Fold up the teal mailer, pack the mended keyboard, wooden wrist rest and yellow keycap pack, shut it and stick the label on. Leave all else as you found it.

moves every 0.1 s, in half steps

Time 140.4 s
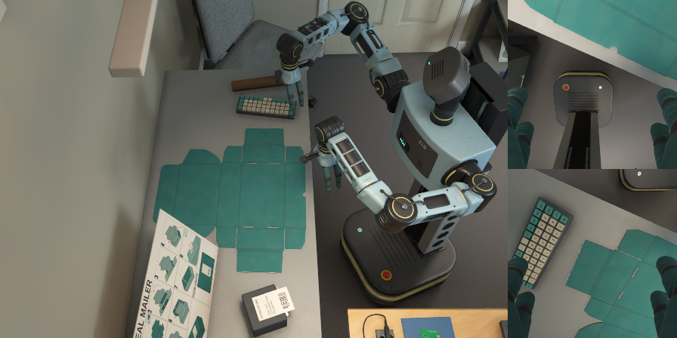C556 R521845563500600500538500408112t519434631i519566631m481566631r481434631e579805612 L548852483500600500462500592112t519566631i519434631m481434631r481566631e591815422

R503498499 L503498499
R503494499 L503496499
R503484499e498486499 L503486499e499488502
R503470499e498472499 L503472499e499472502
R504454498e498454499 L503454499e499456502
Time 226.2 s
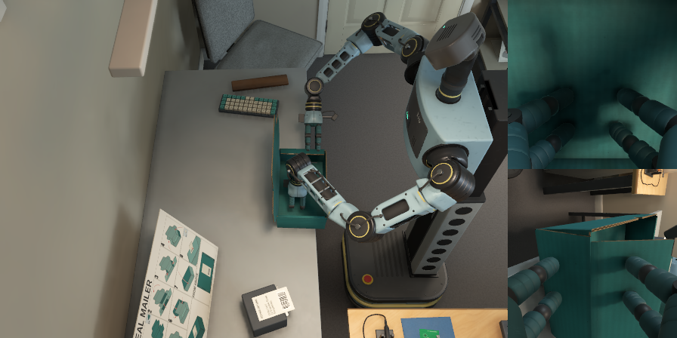C556 R542881527497560420497420440059t518463632i519538631m481538631r481462631e602817610 L527898483500600500494499400038t519530630i519476630m481475630r481524630e573836422

R499512457554500496500
R497522467561500496500e439488476
R495528478555502499500e443494474
R494528487539502501500
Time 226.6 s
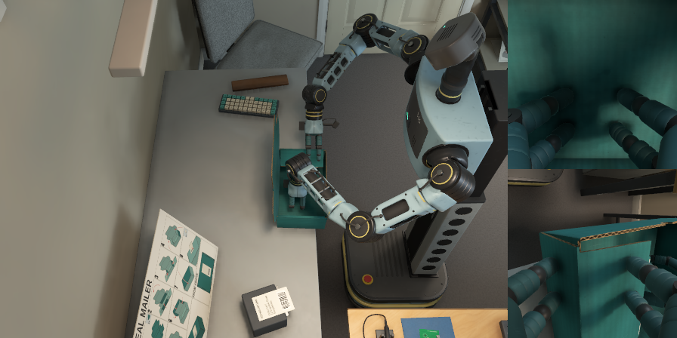C556 R542884522498580440496440420060t518462632i519538631m481539631r481462631e594815607 L527898483500600500494500400038t519530630i519476630m481475630r481524630e573836422

R496524495523502500500
Rt501500499
Rm500499500
R498504499
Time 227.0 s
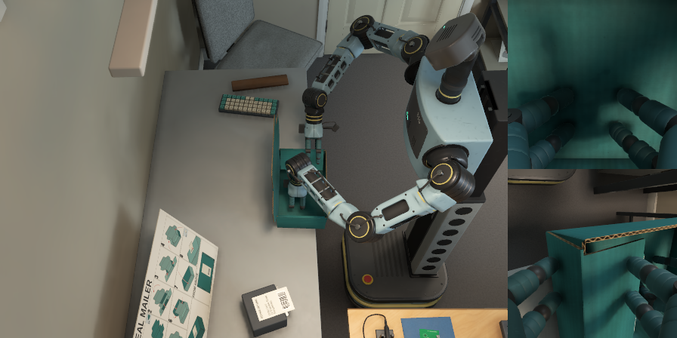C556 R542887522498584446495446416060t519462631i519538631m481540631r481462631e591816606 L527898483500600500494500400038t519530630i519476630m481475630r481524630e573836422

hold
Rm500498500
hold
R499502497504500500500t499505500m500500501r500505500
R499504497510500499500m500500501
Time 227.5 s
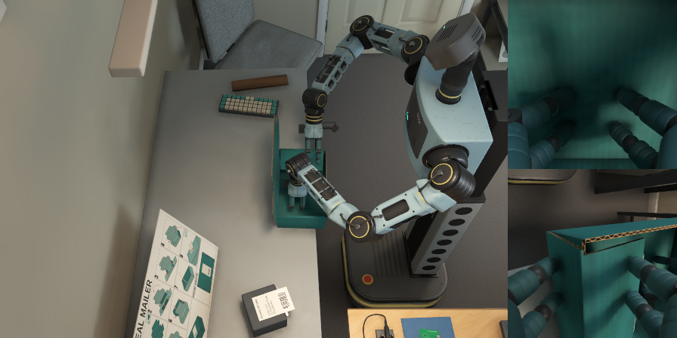C556 R542887522498584446495446416058t519464631i519539631m481539631r481463631e591816606 L527898483500600500494500400038t519530630i519476630m481475630r481524630e573836422

R499508497517500499500t500505500m500501500r500505500
R499512497524500499500t500501500i500498500m500498499r500501500
R499516497532500499500t500505500i500490499m500489499r500508499
R498518499536500499500t500504500r500508499
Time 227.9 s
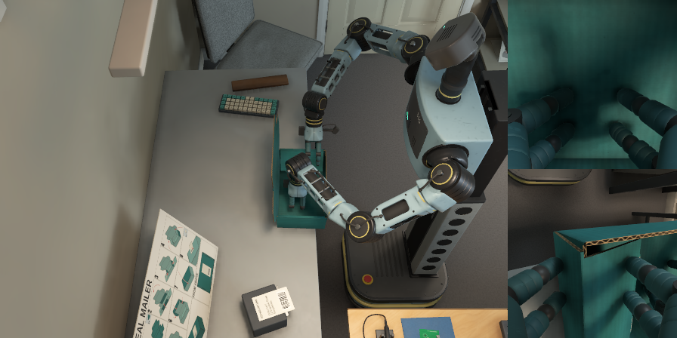C556 R542889522498590457495457410052t519468631i519536631m481536631r481468631e588816604 L527898483500600500494500400038t519529630i519476630m481475630r481524630e573836422

R499518502536500499500t500506499i500490499m500490499r500509499
R498518503534500498500
R500516504532500499500m500495500
R500516504532500499500t500501500m500496500
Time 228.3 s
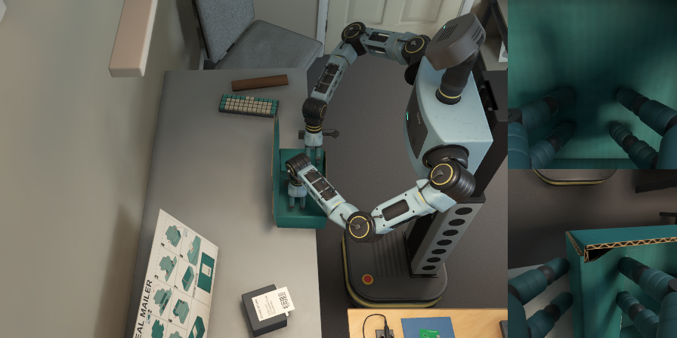C556 R542891523499597474495474403041t519472630i519530630m481530630r481474630e583817599 L527898483500600500494500400038t519529630i519475630m481475630r481524630e573836422

R500514504527500498500i500497500
R500512504522500499500t500505500i500493499m500493499r500506499
R500508504514500500500i500493500
Rt500505500i500493499m500494499r500505499
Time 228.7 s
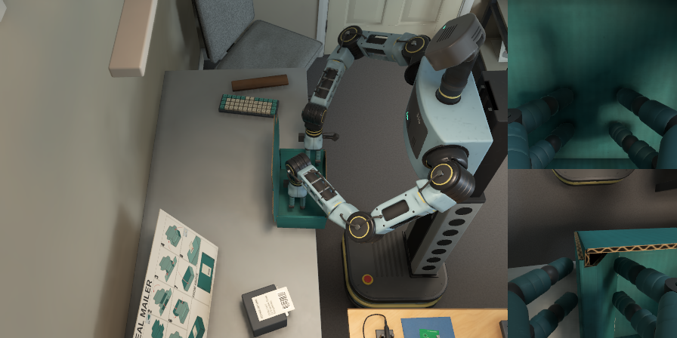C556 R542893524500599485495485401033t519476630i519526630m481526630r481479629e579818596 L527898483500600500494500400038t519529630i519475630m481475630r481524630e573836422

Rt500505499i500492499m500493499r500506499
R500502500t500505499i500491499m500492499r500507499
Rt500506499i500490498m500490498r500508498
Rt500506499i500489498m500490498r500509498 L500500500500500500500
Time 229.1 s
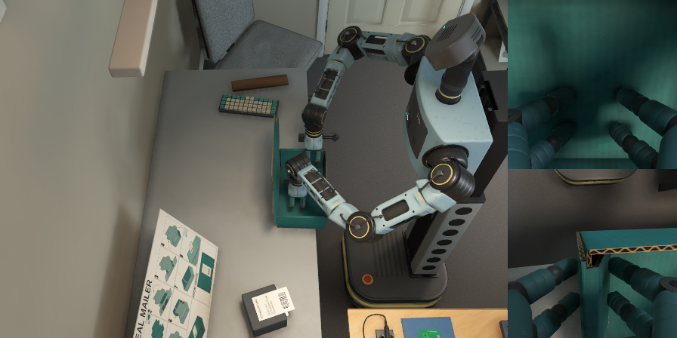C556 R542893524500599486495486401023t519481629i519520629m481520630r481482629e579818595 L527898483500600500494500400038t519529630i519475630m481475630r481524630e573836422

Rt500507499i500489497m500490497r500511497
Rt500507498i500489497m500490497r500513496
Rt500508498i500488497m500489497r500514496 Lm500497501
Rt500508497i500487495m500488496r500515495
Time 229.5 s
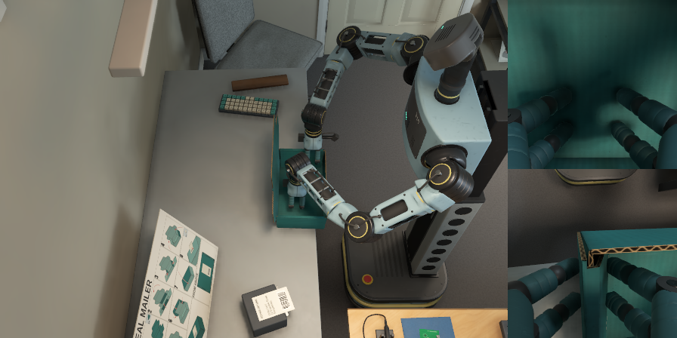C556 R542893524500599486495486401020t519483629i519519630m481519629r481483629e579818595 L526898483500600499494499400039t519529631i519474630m481473630r481527631e572836422

Rt500509497i500486495m500487496r500516494
Rt500510497i500485494m500486495r500517493
Ri500484494m500485495r500518493
Rt500511496i500482493m500484494r500519492 L502506497
R504500498502500501500i500481492m500483493r500520491 L502510497
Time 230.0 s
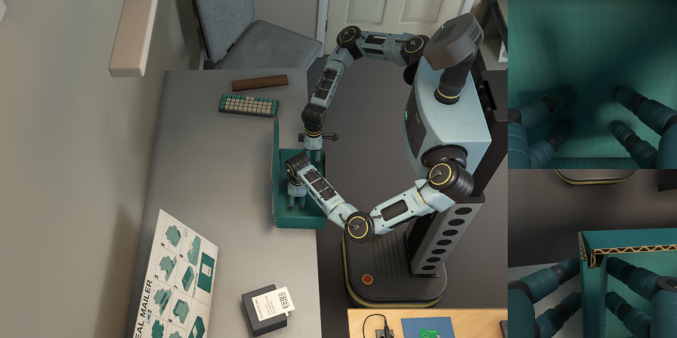C556 R542893524500599486495486401018t519484629i519518630m481518630r481484629e579818595 L526898483500600500494500400039t519529631i519473630m481473630r481527631e573836422

Rt500512495i500480491m500481492r500521490 L502516497
R506502499 L501518498
R504500500497500501500t500514494i500478490m500479491r500523489 L501520498
R503498502490500501500i500477489r500524488
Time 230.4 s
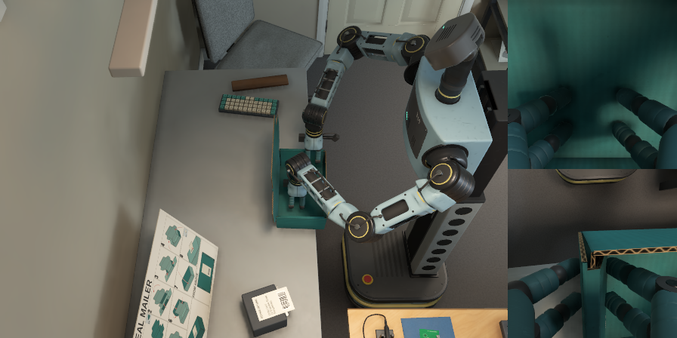C556 R542893524499599486495486401017t519484629i519518629m481518629r481484629e579818595 L526898483500600500494500400039t519529630i519474630m481473630r481528630e573836423

R504496505481498500500t500515494i500476489m500477490r500525488
R503492507474498500500i500475488m500476489r500526487 Lt500499501m500499501r500500501
R503490507468498501500t500515493i500475488r500526486 Li500499501m500500501r500499501
R501488506470500503500t500514493i500477488m500479489r500526485 Lt500498500i500500501r500498500
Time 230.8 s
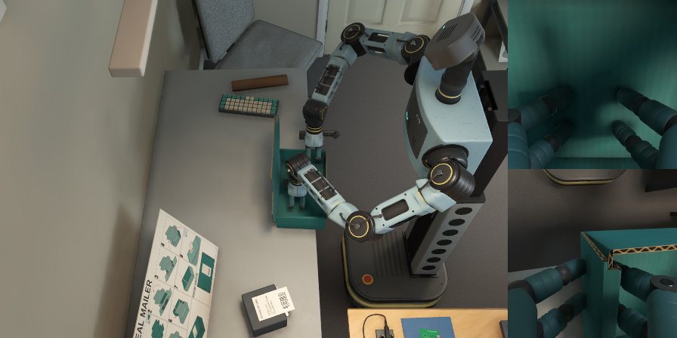C556 R543893525499597475495475403005t518489628i519510627m481510627r481489628e583818599 L526898483500600499494499400039t519530631i519474630m481474630r481528631e572836423

R500488504476500501500i500482490m500484491
R500488504483500501500
Lm500500501
R501490503i500480489 Lt499496500i500501500m500501500r500497500
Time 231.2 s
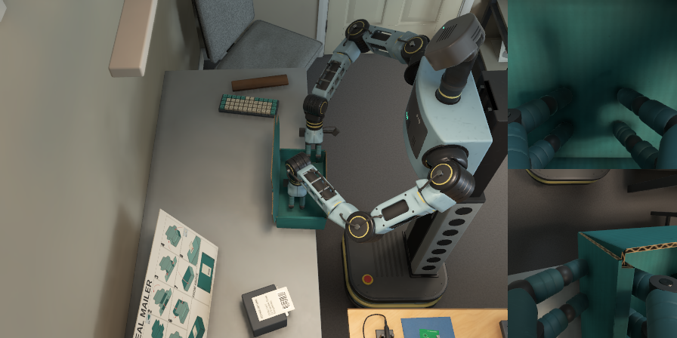C556 R543893525498594465495465406005t518490627i519511628m481511628r481490628e587817602 L526898483500600500494500400039t519530631i519474630m481474630r481528631e573836423

Lm500502500r500496500
Rm500482490
R501492503t500510495 Lt500497500m500501501r500497500
Li500501501
Ri500479488 Lt500498500i500500501m500500501r500498500
hold
Li500499501r500499500
L502520497
Rt500510496 Lm500499501
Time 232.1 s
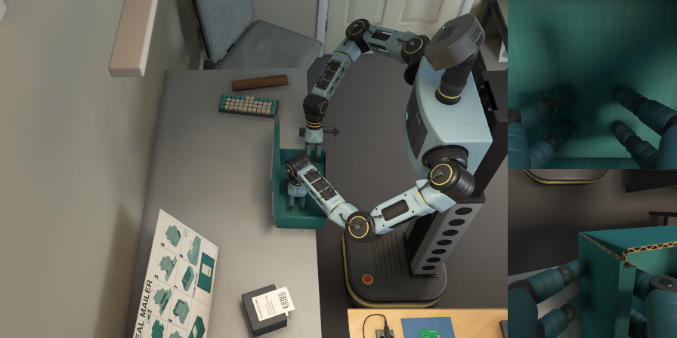C556 R543893526498594465495465407005t518490627i519511628m481511628r481490628e587817603 L526898483500600500494500400039t519529630i519474630m481474630r481528630e572836423

hold
Rt500506497i500487493m500488494r500514492
R499488502t500501499i500498499m500498499r500502499 Lt500499501
R499480502504498500500t500498500i500502500m500502500r500498500
R498460499517498499500t500496500i500503500m500503500r500496500
R494440494534500498500t500491501i500508500m500508500r500491501
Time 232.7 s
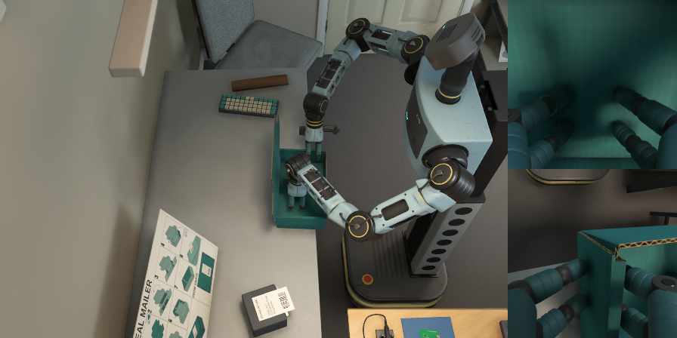C556 R543890526498594467496467406010t518488627i519515629m481514629r481488628e587816603 L526898483500600499494499400039t519529631i519474630m481474630r481527630e572836423

R490422489549500497500t500486503i500514501m500514501r500486502 Li500498501r500500501
R481414481553500498500t500487503i500513502m500514502r500487503
R465422469548500499500t500491503m500509502r500490502 Lm500498501
R454442460534500498500t500495501 Lr500501500
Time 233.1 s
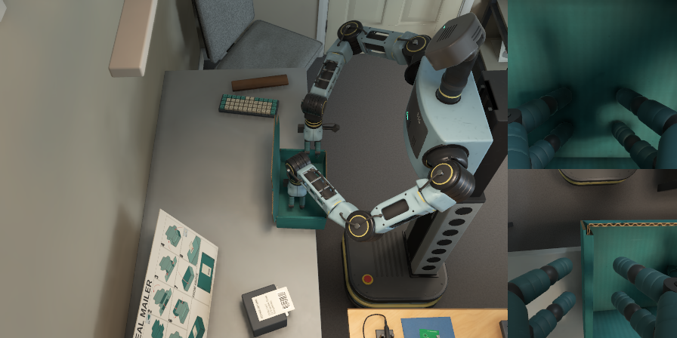C556 R540878524499600491495491401037t518474630i519527631m481527631r481475630e576813595 L526898483500600499494499400039t519529631i519474630m481474630r481527631e572835423

R448470458
R452494463m500501500r500498500
R465512476
R480522487502500501500
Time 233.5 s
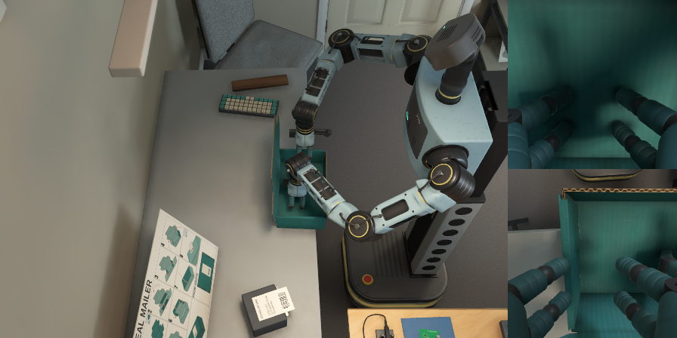C556 R533875519501600500495500400041t518472631i519529631m481529631r481472631e569813586 L526898483500600499494499400039t519529631i519474630m481474630r481527631e572836423

R489528495
R497528498
R498528499
R500526500e500500500
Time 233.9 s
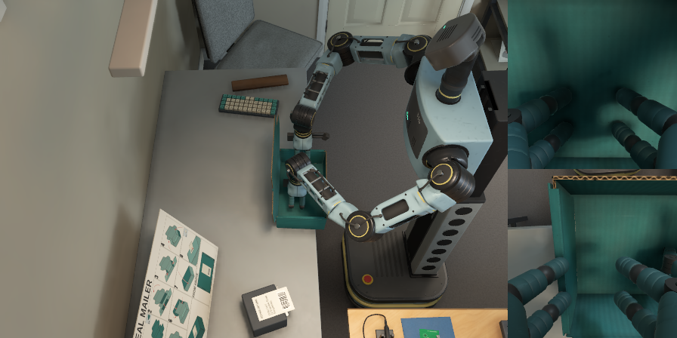C556 R532878518500600500495500400041t518472630i519529631m481529631r481472630e568814584 L526898483500600500494500400039t519529631i519474630m481473630r481527631e572835423

R499528502t500499501r500499501e502504501
R499530502
R499530502t500498502r500498502
hold
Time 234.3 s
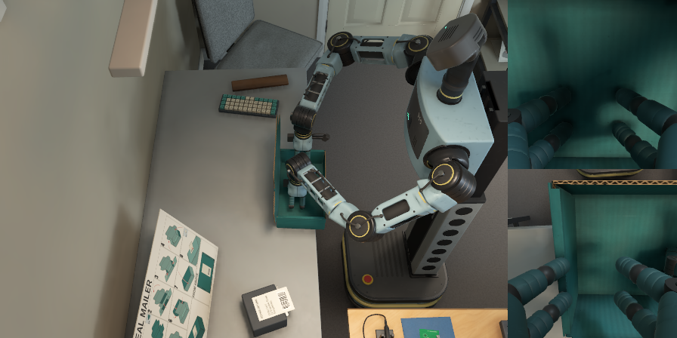C556 R532879518500600502495502400040t518472630i519529631m481529631r481472630e567814583 L526898483500600500494500400039t519528631i519473630m481473631r481528631e572835423

Rt500497502
Rr500497502
Rt500497502
hold
Rt501496503r500497503
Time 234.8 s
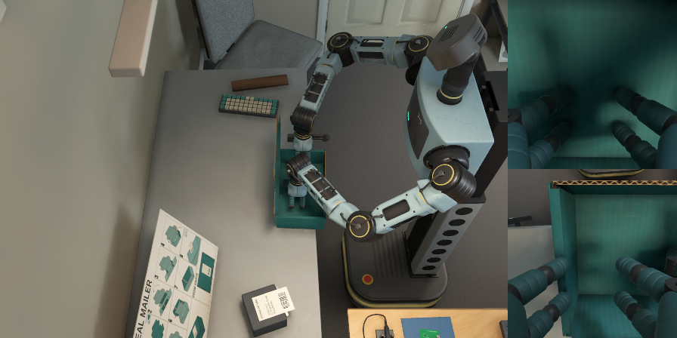C556 R532879518500600503495503400040t518472630i519529631m481529631r481472630e567814583 L526898483500600500494500400039t519528631i519473630m481473631r481528631e572836423

hold
Rr500497503
Rr500497502
R500528504t501487501i500509500m500509500r500487501
R500518504t501471499i500521500m500521500r500472499 L501518498
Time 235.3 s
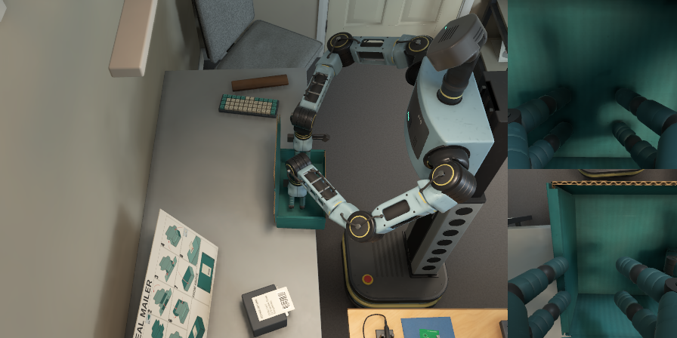C556 R532879518500600503495503400043t519471632i519530631m481530631r481470632e567814582 L526898483500600500494500400039t519528631i519473631m481473631r481528631e572836423

R500500507t501457496i500532500m500532500r500455495 L501516498
R501476517t501451492i500526501m500526501r500453493 L498514499
R504452531t500480497i500520499m500520499r500461491 L491512504499498502500
R512438557t499501501r500493499 L474510512500498507500
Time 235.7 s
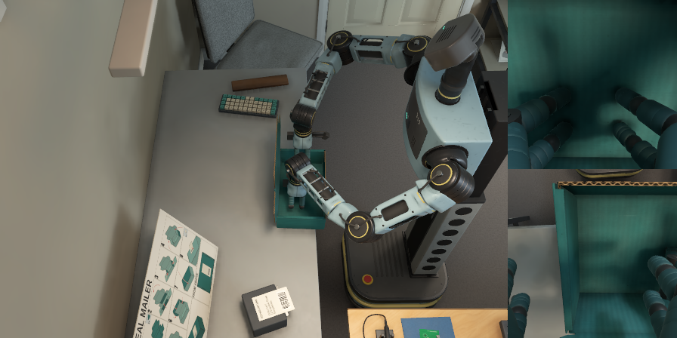C556 R532876519500600501495501400112t519424627i519561632m481561632r481426627e568813585 L526898483500600500494500400039t519528631i519473631m481473631r481528631e572836423

R519448587t499510504r500507503 L455510519501496513500
R523462621r500511505 L438510527501496517500
R526472644t500503501 L428510533502496520500t499500500
R527480656i500501500 L423512537502496523500
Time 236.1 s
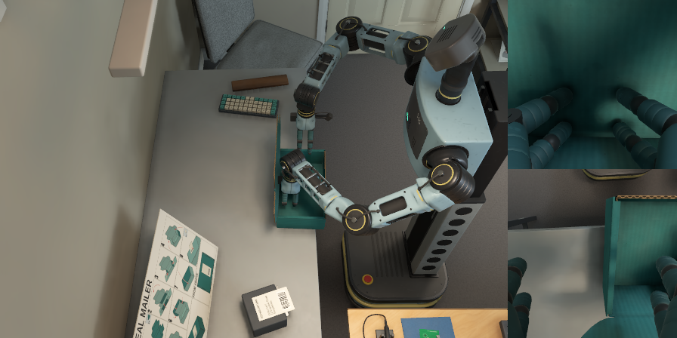C556 R535869535499600500495500400112t519434631i519565631m481565631r481432630e577808599 L518898486494600499496499400038t519529631i519475630m481472631r481528631e570834429

R521490659500502500500 L427512534503494521500
R507504658501504498500e594464568 L435512528503496518500
R491518657501508498500r500501500e581470551 L451506519502496515500
R478528656501510498500e567476537 L466494512
